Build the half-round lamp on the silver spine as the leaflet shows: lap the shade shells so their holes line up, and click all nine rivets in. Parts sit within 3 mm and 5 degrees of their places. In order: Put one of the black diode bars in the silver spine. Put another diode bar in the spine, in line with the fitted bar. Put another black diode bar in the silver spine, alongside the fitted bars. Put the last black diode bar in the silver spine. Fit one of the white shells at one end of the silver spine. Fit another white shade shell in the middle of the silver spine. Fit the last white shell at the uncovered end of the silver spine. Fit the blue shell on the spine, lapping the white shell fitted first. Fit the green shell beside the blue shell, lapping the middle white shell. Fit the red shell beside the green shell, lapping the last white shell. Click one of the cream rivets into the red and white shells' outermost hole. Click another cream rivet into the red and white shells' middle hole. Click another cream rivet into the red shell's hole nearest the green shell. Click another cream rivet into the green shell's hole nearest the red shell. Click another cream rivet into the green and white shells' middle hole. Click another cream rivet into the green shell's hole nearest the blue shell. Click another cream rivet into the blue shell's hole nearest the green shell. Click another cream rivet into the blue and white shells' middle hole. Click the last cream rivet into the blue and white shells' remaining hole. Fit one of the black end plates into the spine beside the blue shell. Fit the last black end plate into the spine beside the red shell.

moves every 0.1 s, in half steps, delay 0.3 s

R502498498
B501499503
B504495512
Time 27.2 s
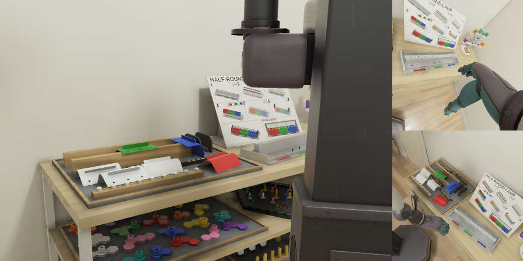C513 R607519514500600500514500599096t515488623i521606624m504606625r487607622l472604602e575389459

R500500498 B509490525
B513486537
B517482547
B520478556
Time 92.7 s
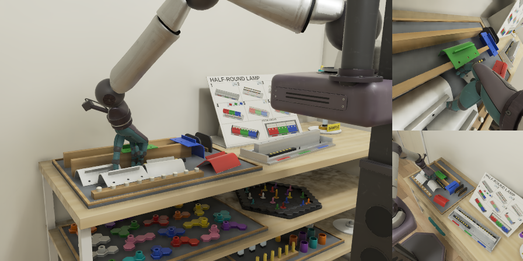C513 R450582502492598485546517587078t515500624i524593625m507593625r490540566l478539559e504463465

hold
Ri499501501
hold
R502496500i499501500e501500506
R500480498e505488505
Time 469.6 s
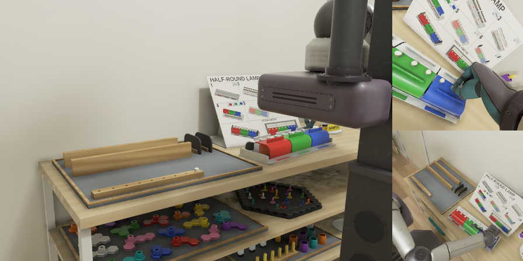C513 R613569597500600500436500577000t515540624i517551625m507544572r490540564l479539558e652484498

R505530491t501509498i502490497m500500498l500501498
R504528489t500509497i501489496m500500498r500501498
Rt500511497i501488496m500500497r499500497l500500498
Rt501512496i502487495m500500497l500501498
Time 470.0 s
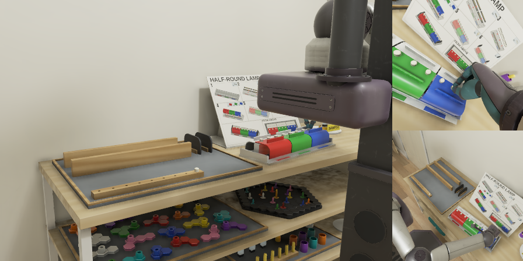C513 R613570597499600502436498577000t516541624i518551626m507544569r491541562l479540556e653486498

Rt502513495i503486494m500500497r500501497
Rr500501498l500501498
Rm500501498
R499516492t500507497i499491496m500500501r500500501l500500501
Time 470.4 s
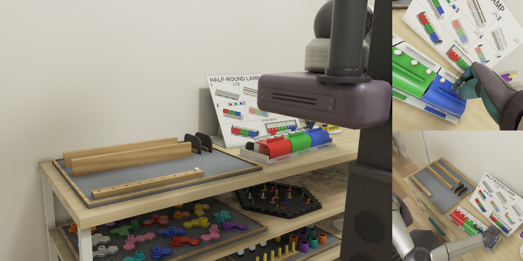C513 R613570597499600502436498577000t516541624i519551625m507544565r490541559l478541553e653486497

R497506494t499497500i496501499m500500506l500500503
R495500497t499490500i496509499m500499509r500499507l500499503
R498496498t500490501i497511500m500499508l501498506
Rt500491501i497512500r500500504l501498504
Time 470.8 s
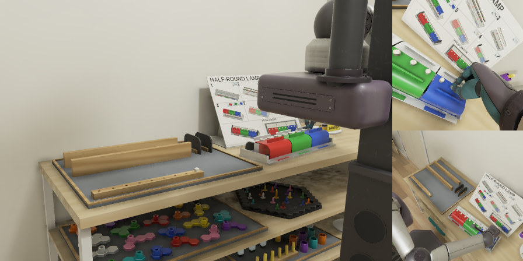C513 R613570597499600501436499577000t515541624i518552626m507544566r490542559l478541553e653486498

R498496498t500496500i498510500r500500502
R498500498t500499500i499502500r500500502l500500501
R498506498i500499500l500500501
R500510498
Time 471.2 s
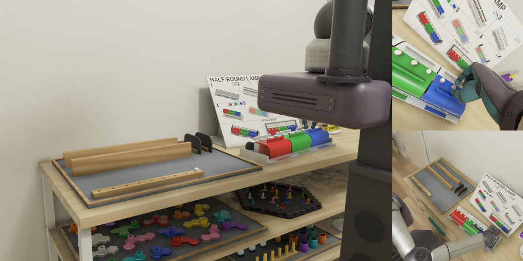C513 R613570597500600500436500577008t515531625i515564625m507543574r490541564l479539559e652485498

R500510498i500498500
hold
hold
hold
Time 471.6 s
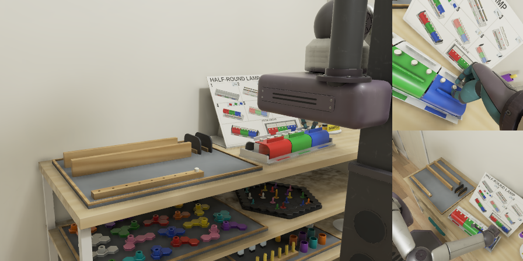C513 R613571597500600500436500577007t515531625i515563625m507543574r490541566l479539559e652486498

hold
Rt500505500i500496500
hold
Rt500505500i500495500
Ri500499500
Rt501505498i501496498m499500499r500500499l500500499
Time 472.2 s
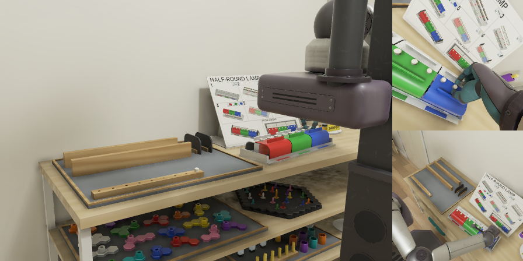C513 R613572597500600500436500577006t515532625i515562625m507543574r490541566l479539559e652486498

Ri501495498m500500497r500500497l500500498
Rt501506498i501494498l501500497
Rt500505499m500500497r500500497
R498496498m500500497r500500497l500501498
R498494498
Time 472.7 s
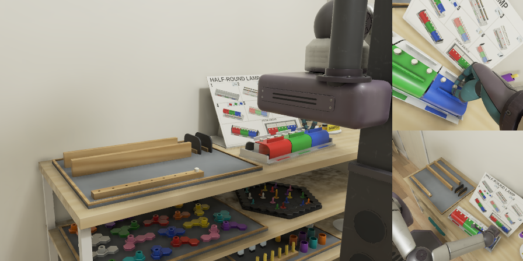C513 R613572597500600500436500577001t515535624i516559625m507543572r490541564l479539558e652486498

hold
hold
R500496498
hold
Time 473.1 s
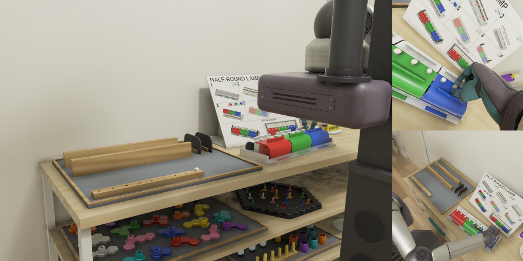C513 R613571597500600500436500577002t515535625i516559625m507544569r490541561l478540556e652486498

hold
Rt500503499i500498500
R500498498t500499500i499500500
Rt500498500i500502500
R500500498t500496500i500504500
Rt500495500i500505500
Rt500495500i499503500m500500501r500500501l500500501
Rt500497500m500500502r500500502l500500502
hold
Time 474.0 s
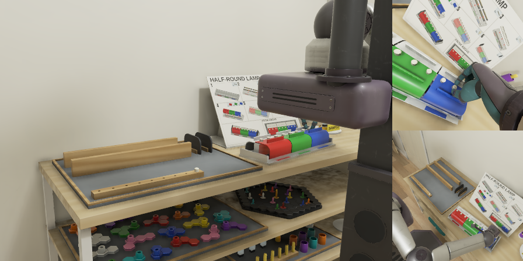C513 R613571597500600500436500577005t515533625i516561625m507543569r490541561l478540556e652486498

Rm500500502r500500502
R500498498
R500496498
R500494498t501498500
R499482496
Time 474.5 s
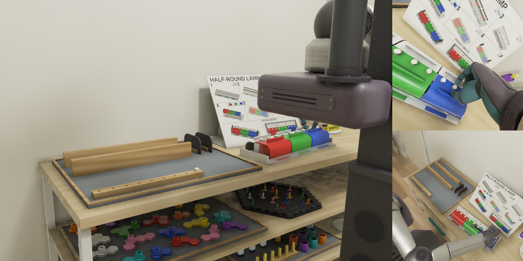C513 R613571597500600500436500577009t515529624i515564625m507543571r490541564l478540557e652486498

R497464496
R481456481t500499500
R452464455500502500500t500501500m500500501r500500501l500499501e509450482
R423480430i500501500m500500502
R404490412500504500500r500500502
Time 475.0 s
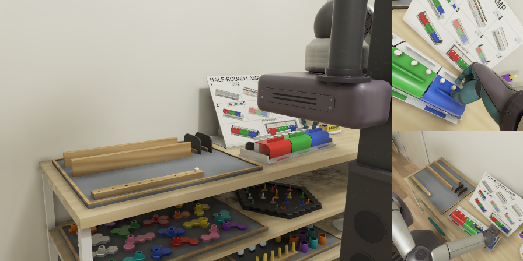C513 R613569597500600500436500577011t515528624i515564625m507543571r490541564l478540558e652484498

R395496404m499500502l501500501
R390498401500504500500
R390500401
R390502401
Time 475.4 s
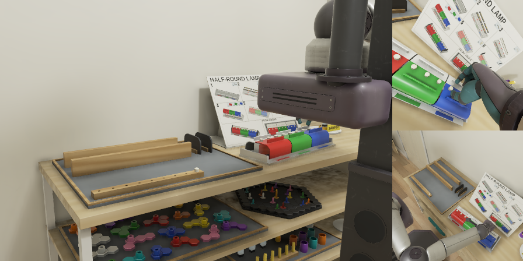C513 R601565586500600500437500578011t515529624i515565625m507543573r490540565l478539559e652469496

R392500400498502502500
R397496402498504502500
R399492405500506502500
R401492407
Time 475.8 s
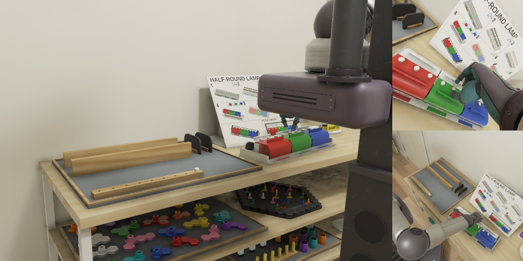C513 R583565571501600500438500578010t516529624i515565625m506543574r490541566l479539559e634445506

R401494407502506500500
R399496405
R397498404502504498500
R395500402500504498500
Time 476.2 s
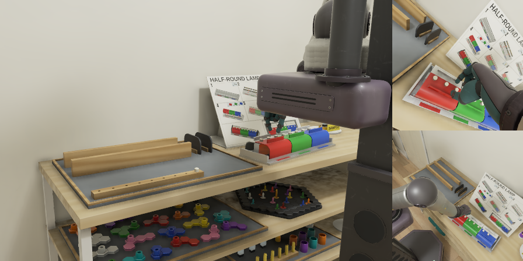C513 R566565555499600500440500580010t516529624i515565625m506543574r490541566l479539559e601429515

R394500400500504498500
R396500400
R396498400500504498500
R397500402e374504476
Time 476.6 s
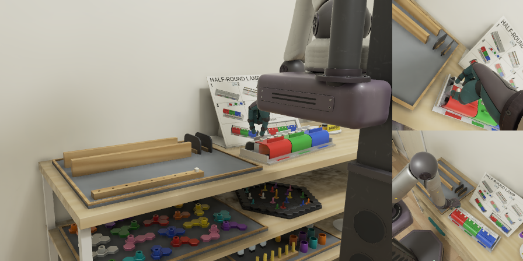C513 R548565540499600500442500581010t516529624i515565625m506543574r490541566l479539559e578426517

R395500402500504500500
R396500400
R396500400500504500500
R396500400
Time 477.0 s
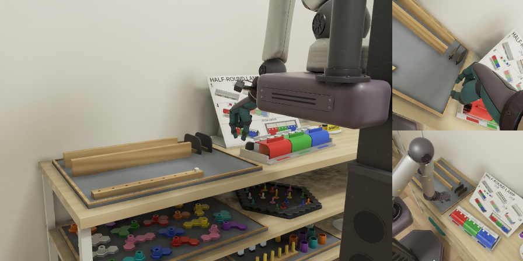C513 R533565527500600500443500582010t516529624i515565625m506543574r490541566l479539559e561426514

R399508403500504500500
R406526412
R425546429
R451564451500502500500
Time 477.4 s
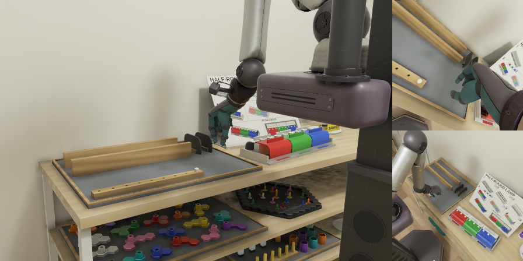C513 R516565511500600500445500583010t516529624i515565625m506543574r490541566l479539559e542428507

R475562474
R492544487
hold
hold
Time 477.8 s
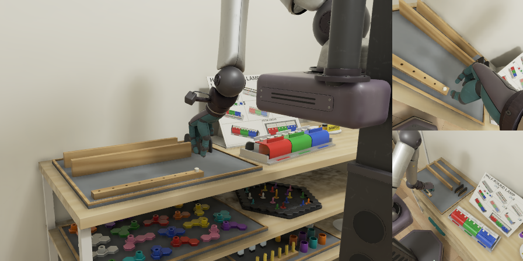C513 R502572498500600500446500584010t516529624i515565625m506543574r490541566l479539559e524438501

hold
hold
hold
hold
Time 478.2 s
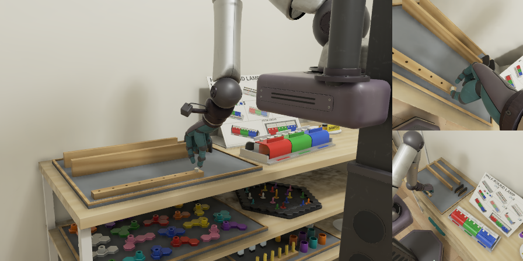C513 R501577497500600500446500584010t516529624i515565625m506543574r490541566l479539559e522441502

R502498502
R504498501
hold
hold
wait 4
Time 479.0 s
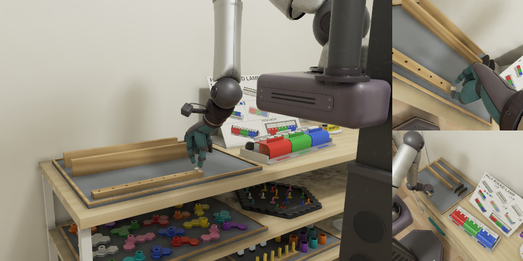C513 R501577498500600500446500584010t516529624i515565625m506543574r490541566l479539559e522441502

R502508500e500512510
R502518500
R502526500
R502526500
R502518500
R502510500
hold
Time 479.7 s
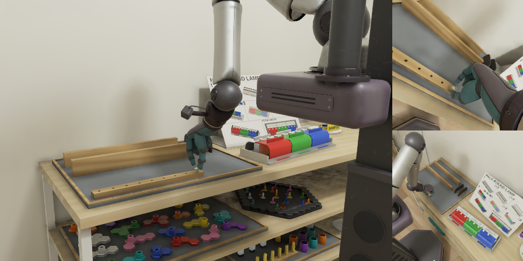C513 R501579498500600500446500584010t516529624i515565625m506543574r490541566l479539559e521445504

hold
hold
Rt499505500i500495500
hold
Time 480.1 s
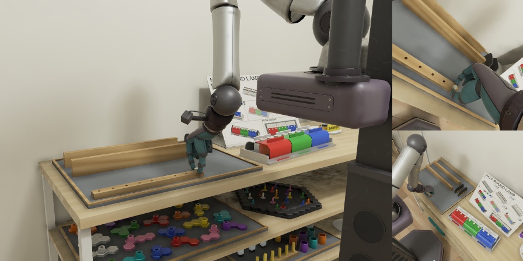C513 R501581498500600500446500584010t516529624i515565625m506543574r490541566l479539559e520447504

Rt500505500i501495500
Rt500505500i500495500
Rt500505500i500495500
Rt500501500i500494500
Rt501504498i501495498
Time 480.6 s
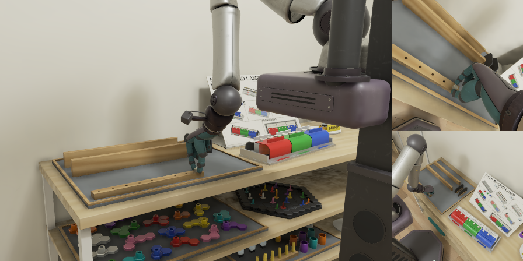C513 R501581498500600500446500584004t515533625i516561626m506543574r490541566l479539559e520447504

Rt501508497i501492497m500500497r500500497l500500498
Rt501509497i501494497
Rt500510498i501492498m500500497l501500497
Rm500500497r500500497
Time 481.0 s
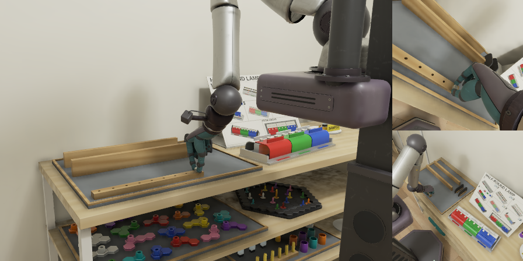C513 R501581498500600500446500584002t515534625i516558626m506543574r490541566l479539559e520447504

Rt500509498m500500497l501500498
Rm500500497r500500497l500500498
hold
Rm500500497r499500497l500501498
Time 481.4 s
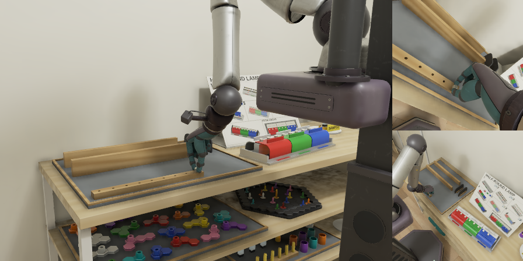C513 R501581498500600500446500584001t515535625i516558626m506543570r491541562l479539556e520447504

R502496500
R502474500
R504446501m500501498r500501499l500501499
R511412506
R523394516
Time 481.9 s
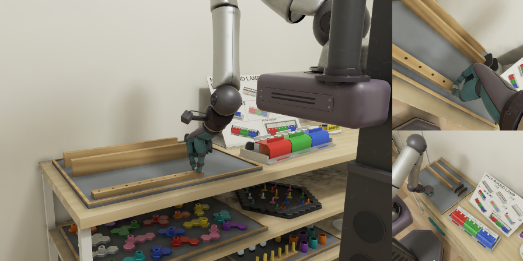C513 R501581498500600500446500584001t515535625i516558626m506544566r490540559l479540553e521446504

R549404540500498500500
R576430565
R597460585500496500500
R609480593e619474555
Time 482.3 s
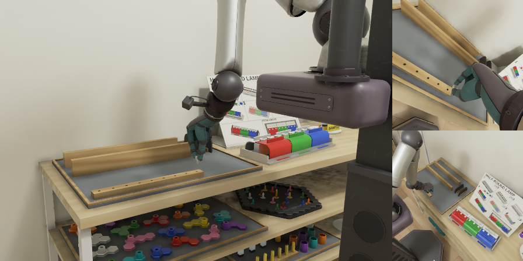C513 R503568499500600500446500584002t515535625i516558626m506545565r490541558l478541552e530430499

R613492597
R615498596500498500500
R616498598500496500500
R616500598
